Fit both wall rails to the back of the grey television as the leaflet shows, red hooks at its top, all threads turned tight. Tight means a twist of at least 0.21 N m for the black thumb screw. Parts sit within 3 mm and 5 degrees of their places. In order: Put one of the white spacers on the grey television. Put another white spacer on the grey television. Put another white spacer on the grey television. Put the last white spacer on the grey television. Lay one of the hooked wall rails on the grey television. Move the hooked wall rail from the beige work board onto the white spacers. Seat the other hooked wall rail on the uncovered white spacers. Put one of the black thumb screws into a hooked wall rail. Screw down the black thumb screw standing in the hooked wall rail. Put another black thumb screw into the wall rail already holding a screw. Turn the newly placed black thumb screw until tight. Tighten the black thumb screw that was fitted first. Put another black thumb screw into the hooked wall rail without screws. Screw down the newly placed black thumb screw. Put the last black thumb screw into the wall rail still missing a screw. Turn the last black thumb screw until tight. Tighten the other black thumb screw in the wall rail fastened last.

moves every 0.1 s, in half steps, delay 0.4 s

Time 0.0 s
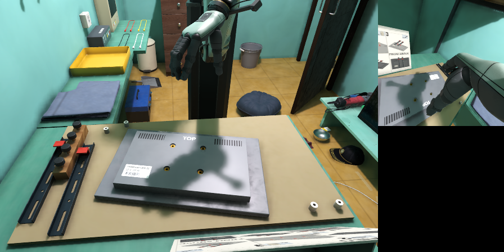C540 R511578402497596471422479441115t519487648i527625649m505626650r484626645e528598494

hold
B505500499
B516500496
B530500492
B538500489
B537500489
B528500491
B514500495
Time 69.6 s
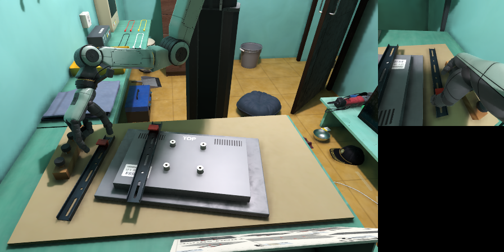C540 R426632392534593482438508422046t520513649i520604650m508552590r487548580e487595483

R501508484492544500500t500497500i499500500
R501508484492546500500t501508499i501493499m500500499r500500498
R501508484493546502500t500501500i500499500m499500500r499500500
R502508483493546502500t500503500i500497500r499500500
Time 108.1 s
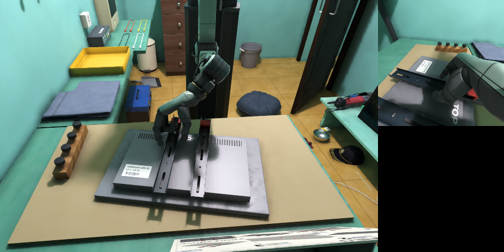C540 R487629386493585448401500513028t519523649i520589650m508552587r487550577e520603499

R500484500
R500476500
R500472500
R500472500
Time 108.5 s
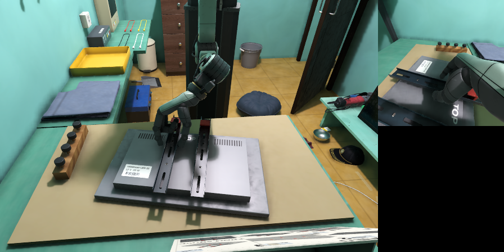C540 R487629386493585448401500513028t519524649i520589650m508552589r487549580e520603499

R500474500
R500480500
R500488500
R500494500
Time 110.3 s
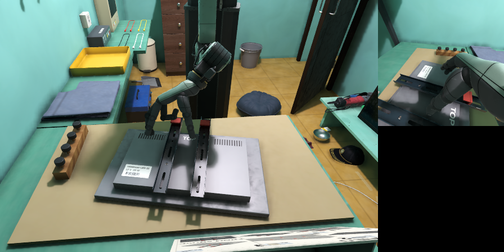C540 R487620386493585448401500513115t520488648i530625649m508621651r487549580e520603496

R436502491511472499500t500510501i500494499m500490501
R417502488513464501500t499510500i500495498m500489500
R407502487514460502500t499510500i500494499m500489500
R403504485516458503500t500510500i500492500m500489500
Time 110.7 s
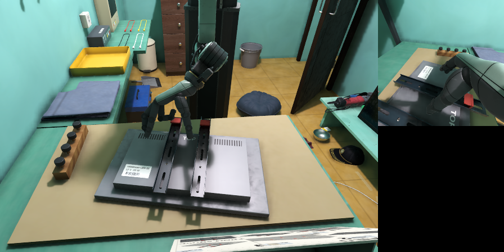C540 R484620385495586449400500509109t520491648i531617652m508620649r487549580e520603496

R401504484517458505500t500510500i500490500m500490500
R403504483516458506500t500511500i500490500m500490500
R403504483515458508500t500510500i500490500m500489500
R403504485513456509500t500510500i500490500m500489500
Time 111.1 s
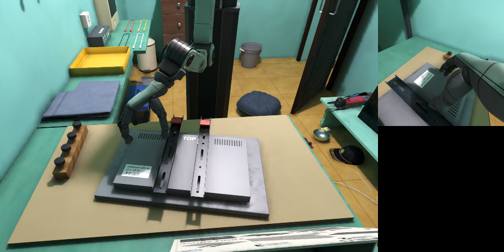C540 R466621382508591459402500481085t519504649i531609650m508605650r487549580e516602493

R404502484513456512500t500509500i500489500m500495500
R404502484513458512500t500508500i500495500m500496500
R406504483512458514500t500503500i500495500
R406504483512458514500t500503500
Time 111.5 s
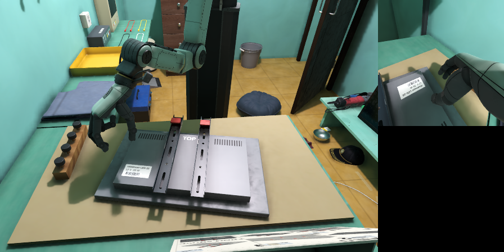C540 R445622379515596475414501450058t519517649i531596650m508592650r487549580e504599483

R407504484511458515500t500502499i500496499m500498499r500500499
R409504485508458515500t500501500i500499500m501500500r500499500
R417504488506460514500t500501500
R427502488505466512500m500501500r500500501
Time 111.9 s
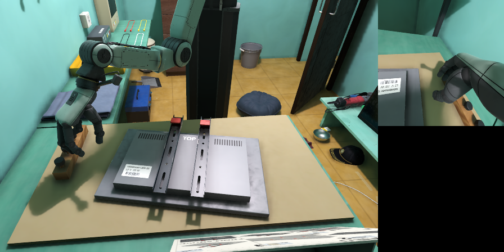C540 R424623376513599489435500424043t519525649i531587650m508586650r487549580e489591472

R449502491503476511500
R470502495502486507500t500501500i500498500m500498500
R487500496500492503500t500503500m500498500r500500499
Rt501507499i500496499m500497499r500500497
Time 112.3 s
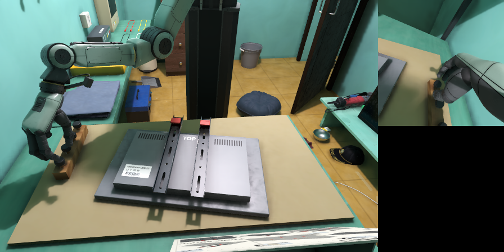C540 R404624373504600499461501408040t519527649i531586650m509586650r487548580e472579464

R500500500t500501500i500499500m500499500r500500499
Rr500500501
hold
hold
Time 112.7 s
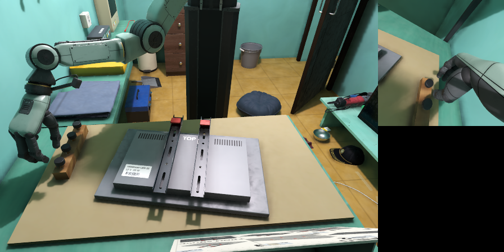C540 R398625372501600500471500404036t519529649i531584650m508584650r487548580e465572460

R511506497
R521512492
R525516490
R522520493
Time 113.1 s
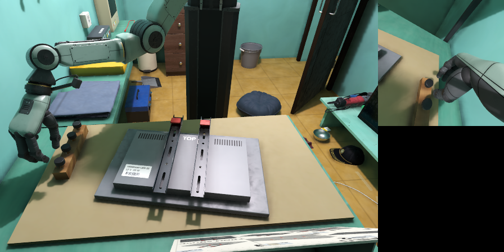C540 R398625372501600500471500404035t520529649i531583650m508584650r487548580e465572460

R515524498
R506522500t500502500i500498500m500499500
R501516499t500505500i500494500m500495500
R500510500
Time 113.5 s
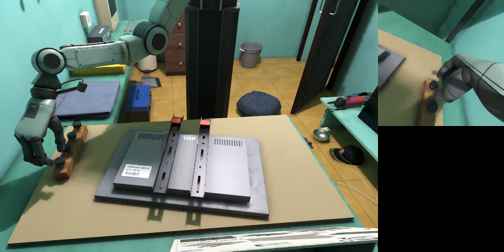C540 R402628371501600500471500404035t520529649i531583650m508584650r487548580e468574460

R500504500t500504500i500494500m500495500
Rt500504500i500496500m500495500
Rt500504500
Rt500504499i500497499m500499499
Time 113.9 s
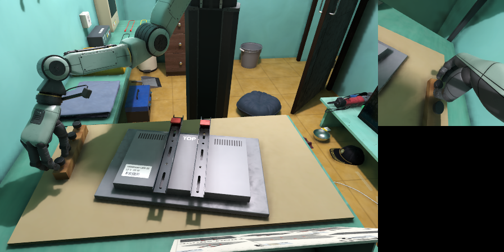C540 R404632370501600500471500404029t520532649i531579650m508581650r487548580e469575461

Rt501511497i499493498m499496498r500500497
R500494500t501515495i499492497m499494497r500500496
R500488500t501512496i499493498m500495498
R500478500i499492498m500494498r500500496
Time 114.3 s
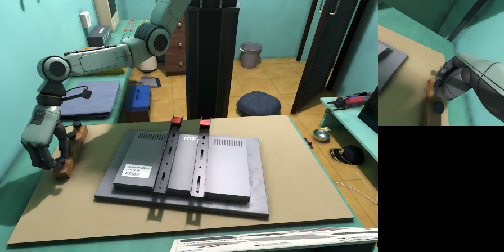C540 R404632370501600500471500404021t520535649i531576650m508576650r487548580e469575461

R500468500t502511497
R501454499t502512497r500500497
R506446500500498500500i498492498r500501497
R520442499500494500500
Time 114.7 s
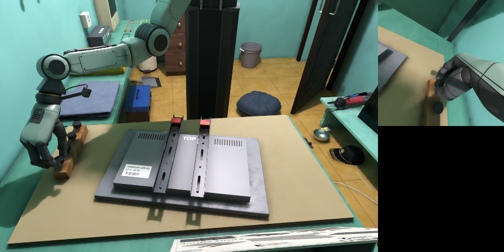C540 R404631370501600500471500404018t519538648i531575650m508575649r487548576e469575461

R538444497500486500500t502513497r500501497
R562452494500476500500t502514496i499491497r500501497
R579462493501470499500t502515496
R593472492501466499500t502513496i499492497r500501498
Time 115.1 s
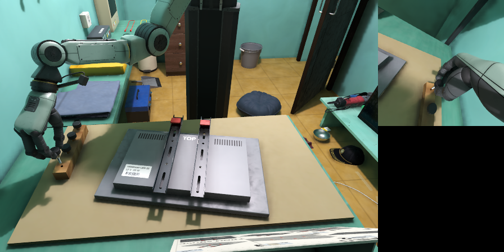C540 R404620370500600500472500404018t519537648i531574650m508574649r487549571e469575460

R600480490501462499500t502513497m500496499r500502499
R603490490501460499500t502512497i498493498
R604494489501460499500
R604498489501460499500
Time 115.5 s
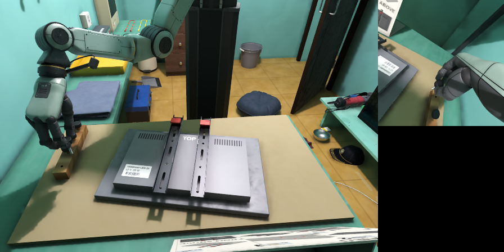C540 R419610369500600500490500400018t519537648i531574650m508574649r487550568e473577460

R606500490501460499500t502511497
R606500490500460497500
R606500490500460497500t501510498m500496499
R604504491501460499500i499493498m500497499
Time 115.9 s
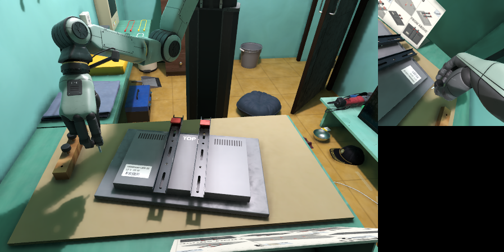C540 R441607367499600500520500402018t519537648i531574650m508575649r487552567e479581459

R604504489501460499500
R604506489500460497500t501509498i499494498
R603508490500460497500t501508498m500498499
R602514492501460499500t501507498i499495498
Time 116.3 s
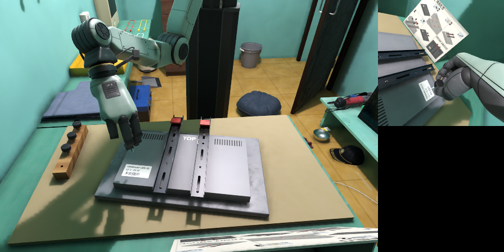C540 R465607365499600500548500412018t519537648i531574650m508575649r487552567e487583457

R600520490501462499500t501506498
R589524491501466499500
R576524493499472499500t502510498i499494499m500497499
R555518496499480499500t502513496i499492498m500496498
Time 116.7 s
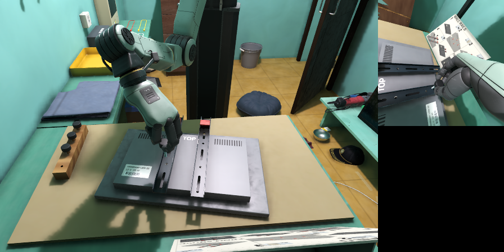C540 R487609363499600500573500431019t519537649i531574650m508575649r487552567e494583454

R534512498500488497500t502515496m500495498
R514504499t502513496i498492497
R503502500500498500500t502512497
R499500499500500500500t502511497m500496499
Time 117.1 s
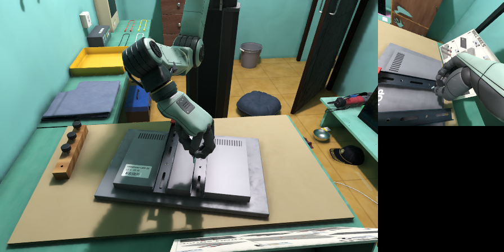C540 R506614362499600500587500451019t520537648i531574650m508575649r487552567e501583450

hold
R499500501t502512497
R499504501
R499508501
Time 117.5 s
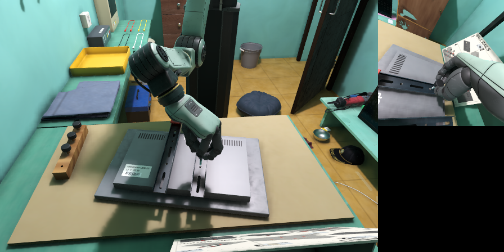C540 R509615361500600500589500454018t520537648i531574650m508575649r487552567e503582450

R499512501
R499512501499500499500
R499510501
R500508500
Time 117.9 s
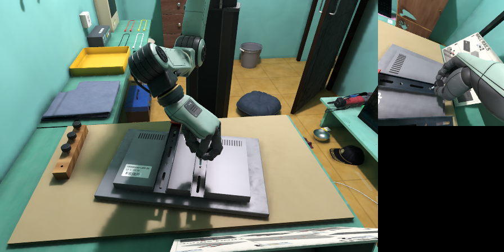C540 R509616361500600500589500454018t520537648i531574650m508575649r487552567e502582450

R500508500
R500508500
hold
R500502500
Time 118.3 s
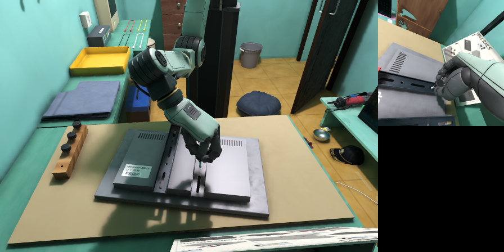C540 R509618362501600499589499454018t520537648i531574650m508575649r487552567e502583451

R500502500
hold
Rt501511497i499492498
hold
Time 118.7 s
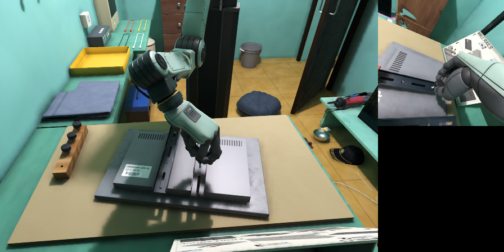C540 R509619362501600499589499454018t520537648i531574650m508575649r487552567e503583451

hold
R500504500
R500510500t502510498i498493498
R501514501m500497499
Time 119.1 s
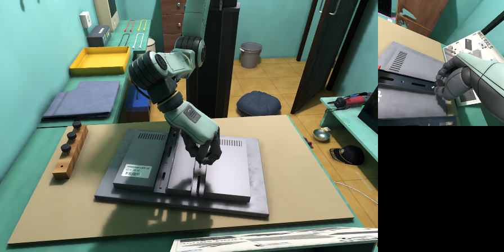C540 R509620362501600499589499454018t520537648i531574650m508575649r487552567e503584451

R501514501
R501512499501500501500t501509498
R501510499t501508498i499494498m500498499
R500508500
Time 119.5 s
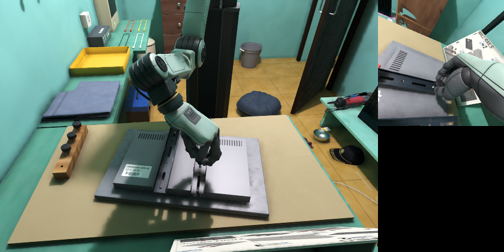C540 R509621362501600499589499454018t520537648i531574650m508575649r487552567e503584451

R500506500t501507498
hold
Rt501509498
hold
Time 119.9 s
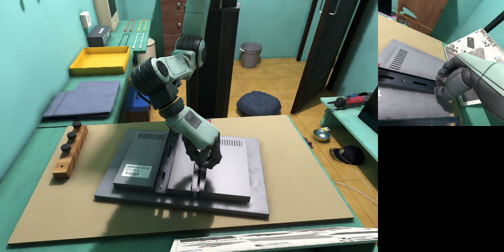C540 R509624361500600500589500454019t520537649i531574650m508575649r487552567e503584452

Rt501511497i499494498m500498499
R499500499500502500500i499493498
R499498499500516500500
R499498499500532500500t501511497m500497499
R500498500499554501500
R500498500499570501500
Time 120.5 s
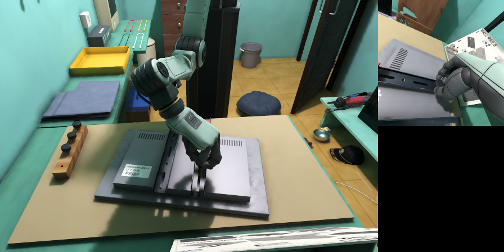C540 R509624362500600500589500454019t520536648i531574650m508574649r487552567e503584452

R500498500500576500500
R501500499500574500500
R501500499499572501500
R501498499499570501500
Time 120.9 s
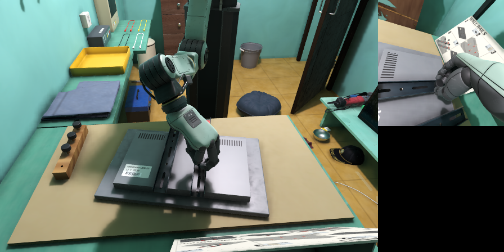C540 R509624362500600500570500429018t520537648i531574650m508575649r487552567e505588458

R501498499499568501500
R501500499499568501500
R500500500500568500500
R500498500500568500500
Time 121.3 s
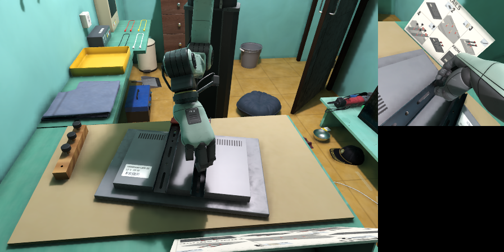C540 R509624362500600500521500402018t519536648i531574650m508574649r487552567e512595469

R501498499501570501500
R501498499501570501500
R501500499500572500500
R501500499500576500500
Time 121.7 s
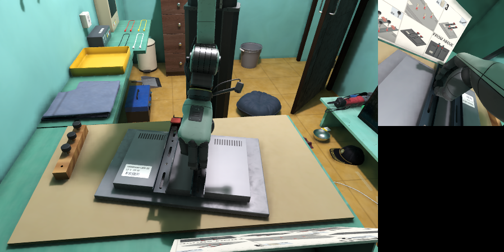C540 R509624362501600500469500405018t519536648i531574650m508574649r487552567e517597473

R501498499501578501500
R500500497503580500500
R500500497503582500500
R500498500503564500500t502506499i499497499m500499500
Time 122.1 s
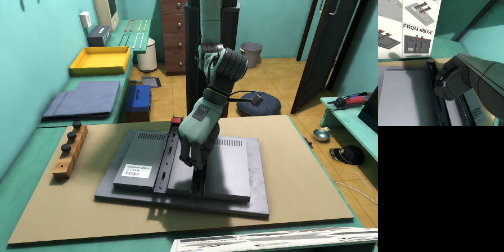C540 R509624362501600499424500435018t518536648i531573650m508574649r487552567e523595468

R500498500503524500500t501501500i500499500m500499500
R500498500503482500500t501500500i500501500m500501500
R500500500501444499500t501500500i500501500
R500500500501424499500t500499500i500501500m500501500
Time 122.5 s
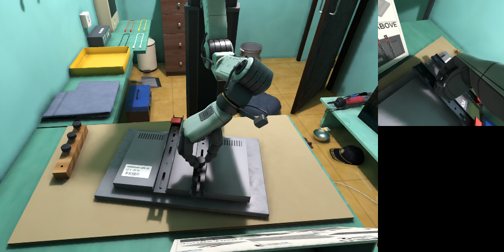C540 R509624362500600499401500490018t518536648i531573650m508575649r487552567e528587454

R500502503500420500500i500502500m500501500
R500502503500422500500t499496500i500504500m500504500
R500502503500424500500m500503500
R499502501500428497500t500498500i500504500r500499503
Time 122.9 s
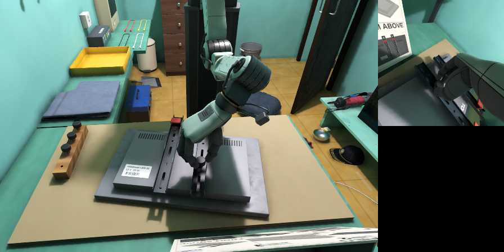C540 R509624361500600500405500468022t519535649i531574650m508576649r487552567e527588456

R499502501500430497500t501500500m500501500r500499506
R499502501499430499500r500499506
R499502501499430499500r500499506
R499502501501432499500r500498505
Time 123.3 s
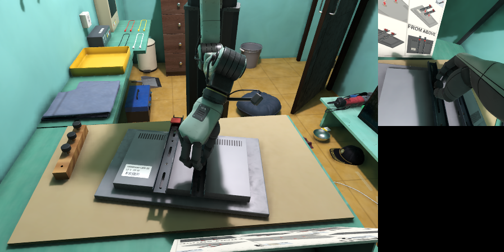C540 R509624362499600500439500421029t518531649i531578650m508579649r487552568e522595468

R499502501501432499500r500498505
R500502500500430497500
R500502500500428497500
R497500500501428499500t501504500i500497500m500498500
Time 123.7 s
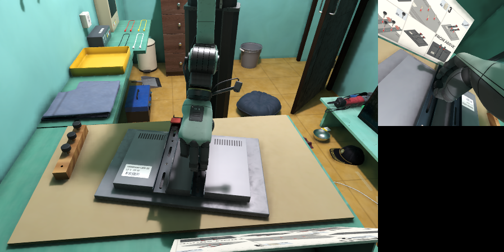C540 R509624362499600500487500401030t519531649i531580650m508580649r487550575e517597473

R497500500501426499500t501506500i500495500m500496500
R499500499501424499500i500495500m500496500
R500500500501438499500t500501500i500499500m500499500
R500498500500464497500t500508498i499497499m500498499r500500499
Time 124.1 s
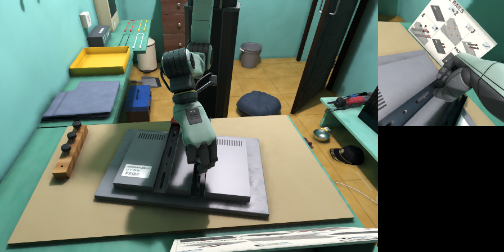C540 R509624362499600500539500408030t519531649i531580650m508580649r487549579e511595468

R501498501500492497500t501516495i499493498m500495498r500500496
R501500501501518499500t502522493i499490497m499492497
R501500501500544500500t502517494i499492497m499495498r500500496
R503500500500564500500t503518494i498491497m500495498r500500497
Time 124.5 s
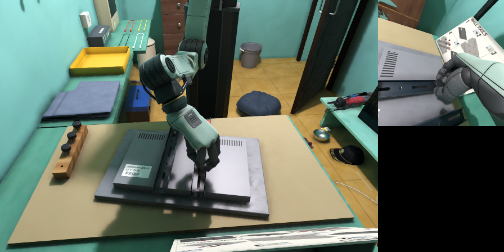C540 R509624361499600500578500437023t520535649i531576650m508577649r487549579e505588458

R503498500500574500500t503516495m500496498r500500497
R503498500500574500500t503518494r500501497
R504498498500572500500r500501497
R504498498500570500500
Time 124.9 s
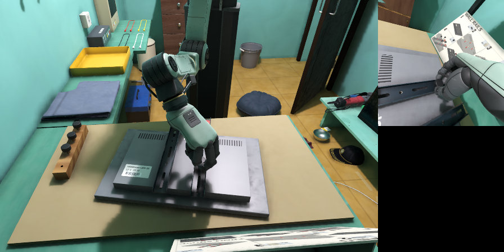C540 R508624362500600500564500423017t519538648i531576650m507573648r487549575e506590460

R503498497499570501500t504519494r500501497
R503498497499570501500
R503498497500570500500
R503498497500570500500i499490497m500495498r500501499
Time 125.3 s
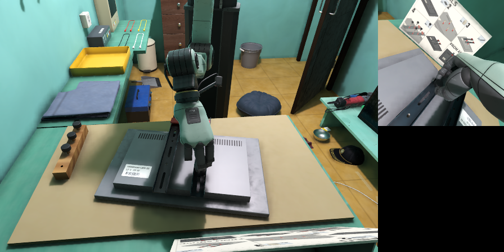C540 R509624362500600500514500401018t518538648i531575649m507573648r487550571e513595470

R503498497499570501500
R503498497499572501500
R501498496500576500500
R501498496501578501500
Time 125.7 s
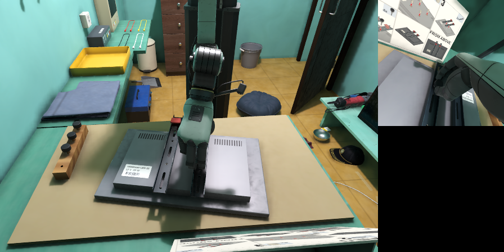C540 R509624362501600500462501407017t518538648i531575649m507573648r487550568e518597473

R501498496501580501500
R500498494500582500500t505518494i498491497m500496498
R500498494500580500500
R501498496501552501500
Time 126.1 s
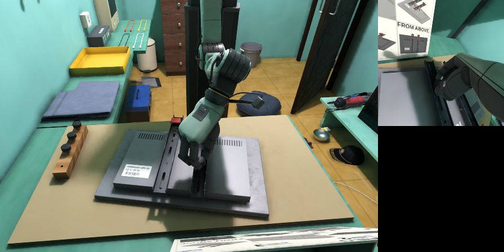C540 R509625362501600500419500441017t518538648i531575649m507573648r487551568e523594467

R498498496501520501500
Rt506519494i498490497m500494498
Rt507520494
Rt505516495i498492497m500495498
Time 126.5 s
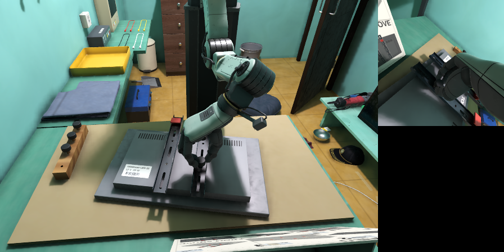C540 R509625362500600500400500495017t518538648i531575649m507574648r487551568e528586452

R500498497499492499500t502506498i499497499m500498499
R499498499499482499500t499500500i501500500m500501500
R499498499500458500500t499499500i501500500
R499498499500432500500i500501500m500502500
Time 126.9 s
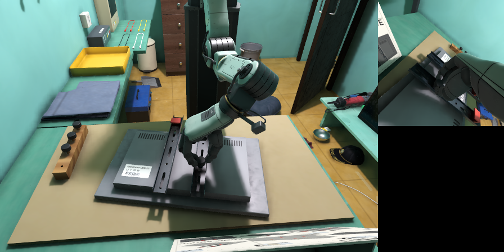C540 R509625362500600501400500499017t518538648i531575649m507574648r487551568e528584450

R499500501499422499500t500500499
R499500501497422500500t500499500i500503500m500502500
R499500501497424500500t500499500i500502500m500502500
R499502501499426499500m500501500
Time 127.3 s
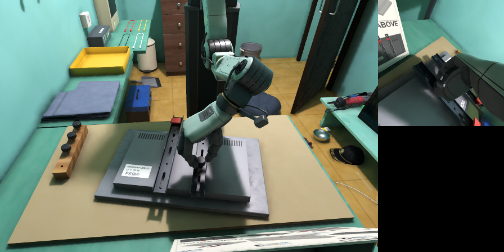C540 R509624362500600501403500475021t518535648i532576649m507575648r487551568e528587454

R499502501500430500500
R499500501499432499500t500499500i500501500r500499502
R499500499499432499500m500501500r500499504
R497502500499432499500t501498500m501502501r500498506
